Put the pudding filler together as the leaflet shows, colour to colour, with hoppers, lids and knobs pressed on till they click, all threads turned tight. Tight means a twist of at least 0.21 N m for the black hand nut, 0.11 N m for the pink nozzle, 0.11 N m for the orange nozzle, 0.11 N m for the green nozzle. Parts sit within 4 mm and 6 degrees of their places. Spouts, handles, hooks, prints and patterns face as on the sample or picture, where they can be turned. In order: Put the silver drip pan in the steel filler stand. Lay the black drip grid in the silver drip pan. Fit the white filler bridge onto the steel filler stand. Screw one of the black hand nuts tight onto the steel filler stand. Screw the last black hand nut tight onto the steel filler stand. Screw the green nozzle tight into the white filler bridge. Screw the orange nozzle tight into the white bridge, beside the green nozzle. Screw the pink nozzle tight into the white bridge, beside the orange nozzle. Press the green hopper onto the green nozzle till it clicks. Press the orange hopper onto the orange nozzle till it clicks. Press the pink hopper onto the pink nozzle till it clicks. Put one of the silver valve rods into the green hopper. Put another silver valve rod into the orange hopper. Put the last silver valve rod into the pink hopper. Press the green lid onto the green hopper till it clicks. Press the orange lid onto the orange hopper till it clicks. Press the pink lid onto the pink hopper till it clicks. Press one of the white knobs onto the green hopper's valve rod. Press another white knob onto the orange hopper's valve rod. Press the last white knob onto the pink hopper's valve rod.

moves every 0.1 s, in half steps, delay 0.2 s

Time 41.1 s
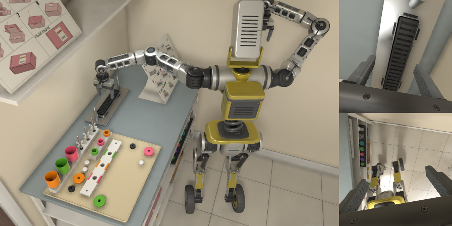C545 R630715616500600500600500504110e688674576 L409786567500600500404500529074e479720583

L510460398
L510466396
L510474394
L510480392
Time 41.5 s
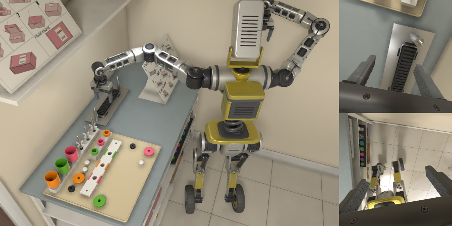C545 R630715616500600500600500504110e688674576 L411778548500600500405499530074e476715579

L510486392
L510490392
L510500392500502500500e470500440
L510510392e472502436
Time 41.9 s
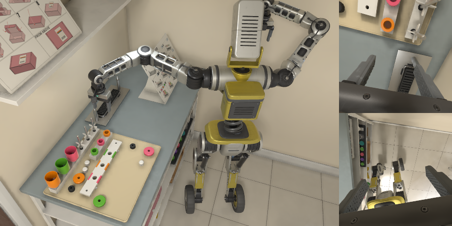C545 R630715616500600500600500504110e688674576 L413773521500600500405500530074e469714567

L510522394
L510532394
L510536396
L510536396
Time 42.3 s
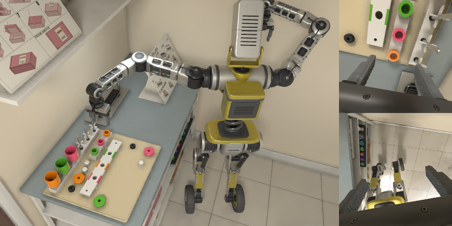C545 R630715616500600500600500504110e688673576 L415777498500600501405500531074e463716552

L510536398498502500500
L510538398
L508540400
L508544408
